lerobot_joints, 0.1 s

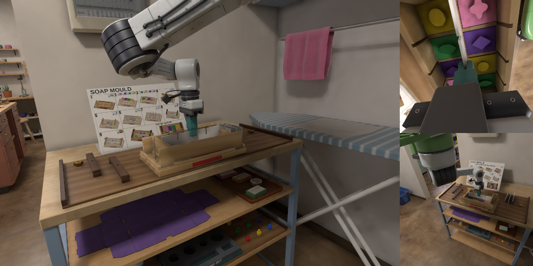R joints -57 66 100 98 -65 -84 45, 757 12 941, 0 0 -100, -100 -1 0, 3. Torso joints 569. Base. Camera 25 407 1162, 83 -49 -26, -51 -86 -5
{"j1.pos": -57.0, "j2.pos": 66.2, "j3.pos": 100.0, "j4.pos": 97.8, "j5.pos": -65.1, "j6.pos": -83.9, "j7.pos": 45.4, "grip.pos": 4, "t1.pos": 569.2, "forward.pos": 0.0, "left.pos": 0.0, "turn_left.pos": 0.0}

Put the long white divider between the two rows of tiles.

{"j1.pos": -56.9, "j2.pos": 65.2, "j3.pos": 100.8, "j4.pos": 96.7, "j5.pos": -64.1, "j6.pos": -82.9, "j7.pos": 46.0, "grip.pos": 0, "t1.pos": 569.2, "forward.pos": 0.0, "left.pos": 0.0, "turn_left.pos": 0.0}
